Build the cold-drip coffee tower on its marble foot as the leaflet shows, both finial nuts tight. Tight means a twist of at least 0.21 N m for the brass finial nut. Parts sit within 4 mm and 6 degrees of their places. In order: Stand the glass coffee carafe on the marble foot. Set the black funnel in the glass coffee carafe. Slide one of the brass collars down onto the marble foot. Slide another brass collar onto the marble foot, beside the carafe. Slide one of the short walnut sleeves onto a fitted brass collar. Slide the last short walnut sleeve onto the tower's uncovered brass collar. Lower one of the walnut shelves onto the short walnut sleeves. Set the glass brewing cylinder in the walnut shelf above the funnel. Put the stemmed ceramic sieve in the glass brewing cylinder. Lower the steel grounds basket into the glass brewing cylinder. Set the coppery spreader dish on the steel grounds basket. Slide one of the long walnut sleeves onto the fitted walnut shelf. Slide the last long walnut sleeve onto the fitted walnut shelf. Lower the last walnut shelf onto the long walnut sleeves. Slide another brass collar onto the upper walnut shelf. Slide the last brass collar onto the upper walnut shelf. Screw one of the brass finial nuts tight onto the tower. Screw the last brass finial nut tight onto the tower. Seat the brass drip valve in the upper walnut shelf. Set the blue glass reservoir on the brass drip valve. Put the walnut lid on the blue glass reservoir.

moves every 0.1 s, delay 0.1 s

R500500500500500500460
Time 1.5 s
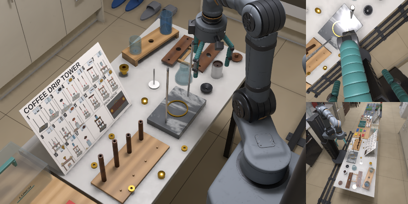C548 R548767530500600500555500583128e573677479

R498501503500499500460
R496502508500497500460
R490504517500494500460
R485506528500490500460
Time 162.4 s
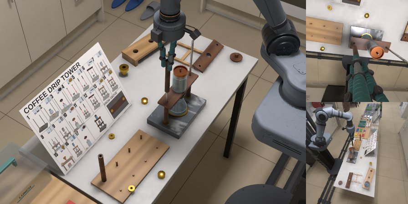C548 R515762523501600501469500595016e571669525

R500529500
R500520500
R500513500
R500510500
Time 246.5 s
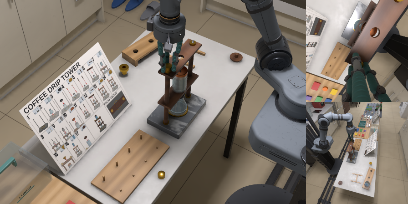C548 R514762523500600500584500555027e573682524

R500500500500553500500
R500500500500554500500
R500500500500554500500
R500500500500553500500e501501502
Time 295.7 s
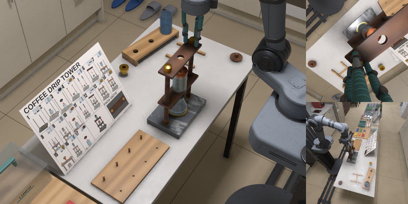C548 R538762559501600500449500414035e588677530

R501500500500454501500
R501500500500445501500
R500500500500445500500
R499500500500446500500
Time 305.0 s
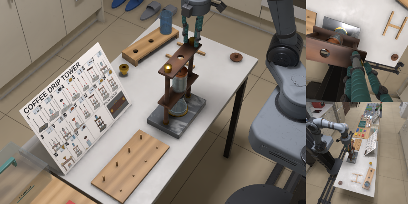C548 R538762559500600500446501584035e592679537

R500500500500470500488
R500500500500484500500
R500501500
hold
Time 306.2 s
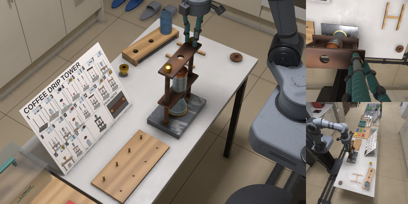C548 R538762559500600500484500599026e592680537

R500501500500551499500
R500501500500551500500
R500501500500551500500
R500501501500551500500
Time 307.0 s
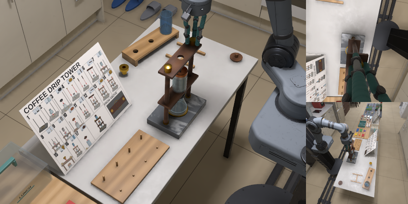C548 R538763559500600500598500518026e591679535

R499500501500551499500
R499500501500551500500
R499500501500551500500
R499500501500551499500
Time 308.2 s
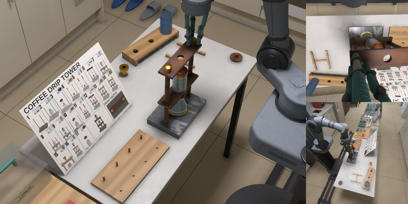C548 R538763559501600499513499401027e589678533

R499500501500521500500
R499500501500516500500
R499500501500506500500
hold
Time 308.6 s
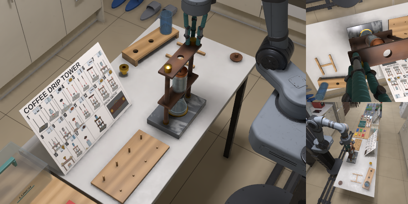C548 R538763559501600499494499400027e589678532

hold
R499500501500501500511
hold
hold
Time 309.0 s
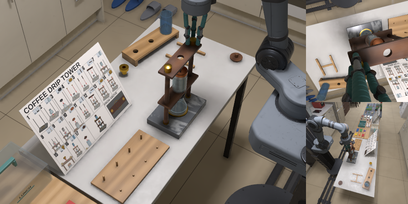C548 R538763559501600499492499400028e589678532

hold
hold
hold
R500494500
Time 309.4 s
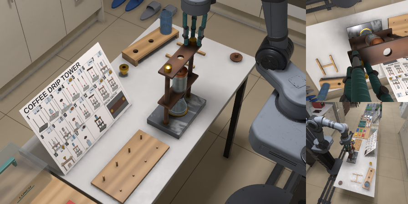C548 R538763559501600499492499400038e589678532

R500488500
R499484502501499500500
R496485506501498500500
R490495515502497501500
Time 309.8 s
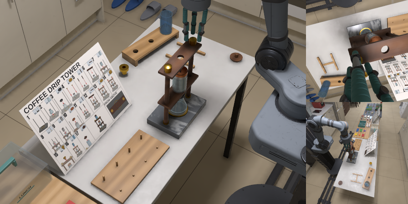C548 R537757560500600500493500400038e589678532

R484507524503495501531
R478514533505493501500
R473518538506492501500
R468528538506492501500
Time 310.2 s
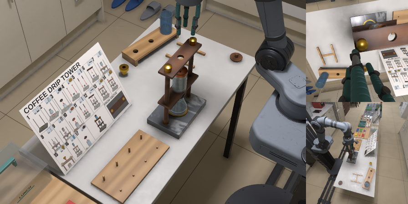C548 R530759571499600505501505400047e582680536

R466529533507491502500
R465531523507492503500
R463534516507492503500
R461537513506492502500
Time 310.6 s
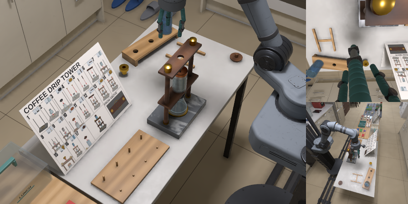C548 R516773583497599513513513402069e569687543

R461537511506493502500
R462537510506493503500
R463537510506492503500
R462537510506492502500e473531506
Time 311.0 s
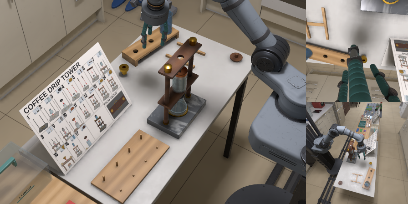C548 R499789588494598520524520405069e555696546

R462538511506493502500
R462538511506493503500
R462537510505493503500
R464534509505493502500
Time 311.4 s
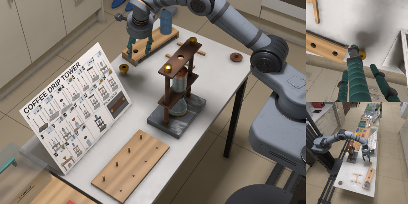C548 R485804592490596525533527409069e542711549

R469530508505493502500
R478521506504495502500
R487512504
R493505502
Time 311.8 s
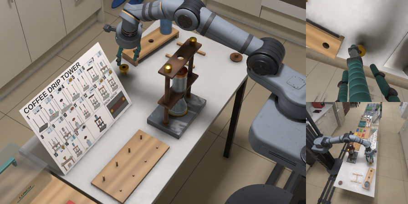C548 R472817595487594530540533415069e533727549

R497501501501499501500
R499500500
hold
R500501500
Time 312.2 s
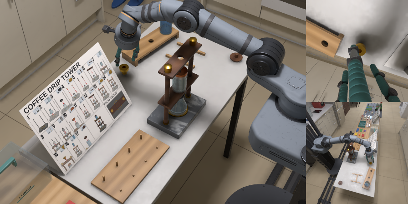C548 R471818596485594531541534415069e532728548

R499505502
R498511504
R497516506
R497520508
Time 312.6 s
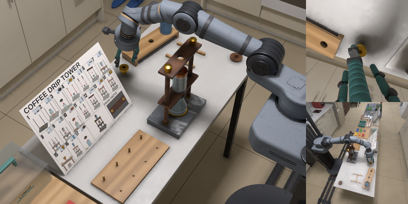C548 R470821597486594531541534415069e531731549

R497521508
R496519507
R496515506
R497512504
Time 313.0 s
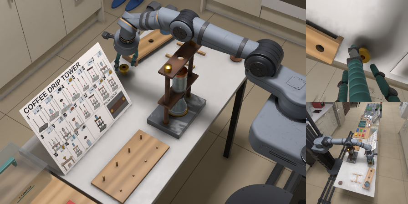C548 R469830600486594530541533415069e529740550

R499507502
hold
hold
R500500501500500501477
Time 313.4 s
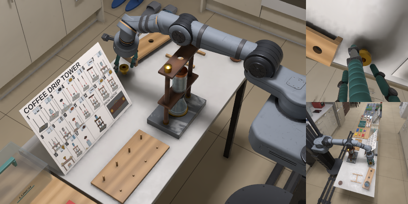C548 R469832601485594531541534415069e529745550

hold
R500500500
hold
hold
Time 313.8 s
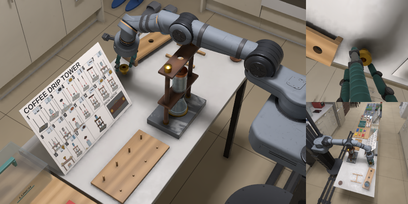C548 R469832601485594530541534415052e529744551

hold
hold
R500497500
R500493500
R500486500
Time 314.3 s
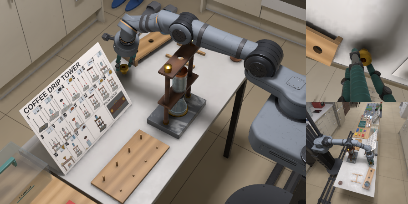C548 R469832601485594530541534415048e529744551

R500482500
R500485500
R500491501
R501496500
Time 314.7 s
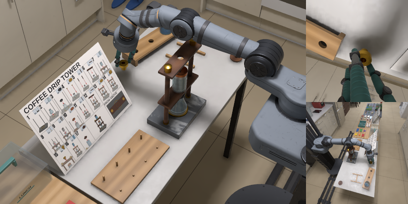C548 R469826601485594531541534415048e529739551

R500498500
hold
hold
R502495498
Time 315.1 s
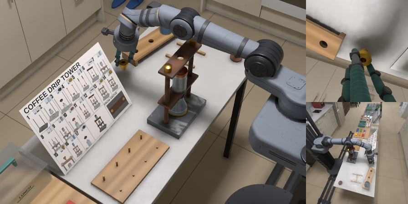C548 R469825601485594530541534415048e529739551

R506488494500499500500
R513478489500498500500
R518470484500497500500
R522463480500496499500
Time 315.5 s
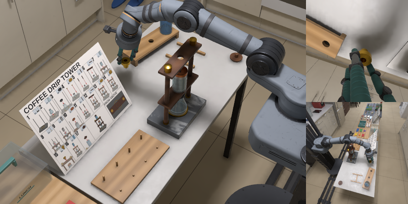C548 R472818598484594531542535416048e532730550

R523459478500495499500
R524458477499495499500
R525458477499495499500
R525459477499496499500e532465488
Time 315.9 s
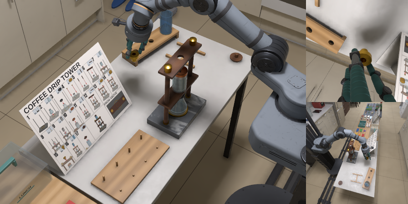C548 R482801588481594530548535420048e543708546

R524459477499496499500
R524458478499495499500
R524458477499495499500
R524459477499496499500
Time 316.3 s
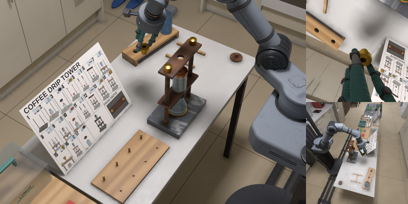C548 R492782579479593529554536424048e558693540

R523459477499496499500
R524459477499495499500
R525460477499495499500
R527462476499495499500
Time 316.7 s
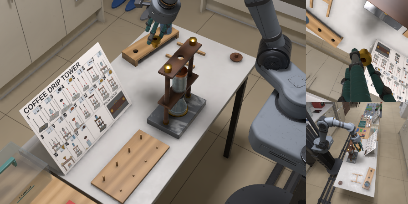C548 R503765569477593527559535428048e574682533

R530467473500495499500
R535473471500494499500
R538479471499494498500
R537486473499494498500
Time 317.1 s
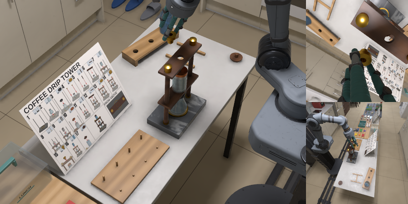C548 R517751557475593525565536433048e591677527

R533493476499495499500
R524497482499497499500
R515499489499498499500
R506500495
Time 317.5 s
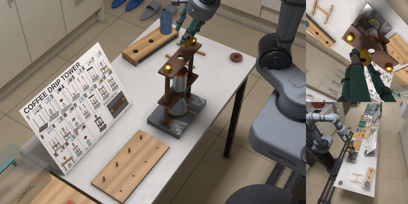C548 R530748549473593524569536437048e608676524

hold
hold
hold
hold
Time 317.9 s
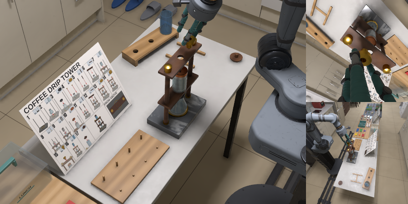C548 R531748548474594523570535437048e609676524

R497501497
R493502495
R487505492
R484506490
R486505491
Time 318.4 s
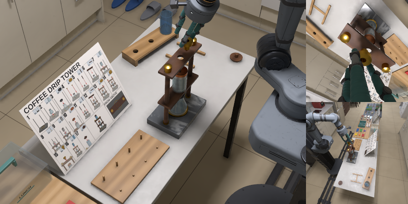C548 R528749546474594523570535437048e606676524

R491504495
R496504498
R500506500
R501506500
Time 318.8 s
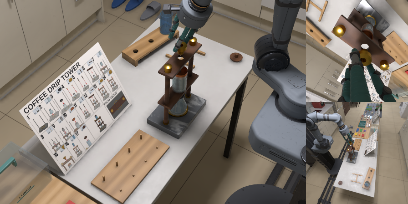C548 R523752543474594523570535437048e601676523

R500506500
R500507500
R500509500
R501510500
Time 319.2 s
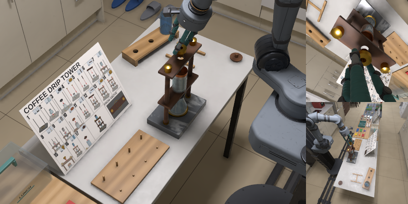C548 R523755543474594523570535437048e601676523

R501509499
R500509499
R500509500
R500510500
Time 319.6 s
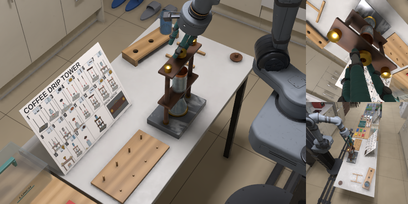C548 R523759543474594523570535437048e600676523

R500509500e497501504
R501505500
R501503500499500499507
R500502500
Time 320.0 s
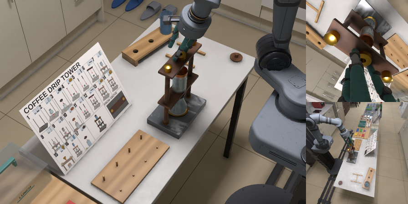C548 R523762543473594523569535437049e600676524

R500502500500500500500
hold
hold
hold
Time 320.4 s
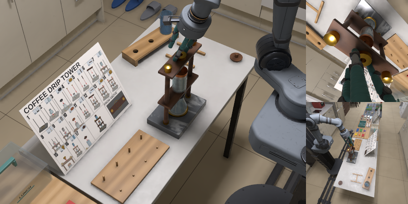C548 R523762543474594523570535437048e599676524

R500501500499500500512
hold
hold
R500501500500500500500
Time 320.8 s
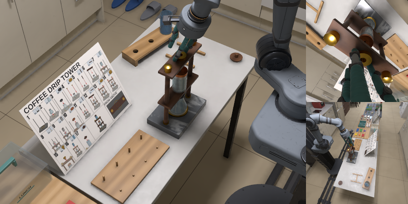C548 R523762543474594522570534437052e599676524

hold
hold
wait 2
R501496499
R503490498
